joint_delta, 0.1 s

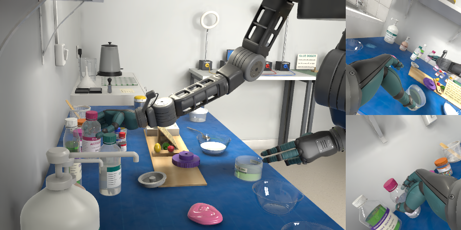R joints 15 10 -33 63 100 23 -2, 661 -115 120, 71 61 -35, 67 -74 8, 44, tips 15 16 124, 21 74 126, 4 74 126, -12 71 121. L joints 37 23 -143 111 -48 -109 -164, 168 50 111, 52 -71 -48, -80 -60 2, 96, tips 15 11 123, 23 -105 124, 7 -105 125, -10 -40 66. Torso joints 494. Base. Camera 584 889 433, -15 -96 -25, -99 14 3

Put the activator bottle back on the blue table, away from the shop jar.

R562468486377431536603485t505539488i499479495m501488496r501495499 L453501552431444567472500t501500501i500499500m500500500r500500500 B500500500
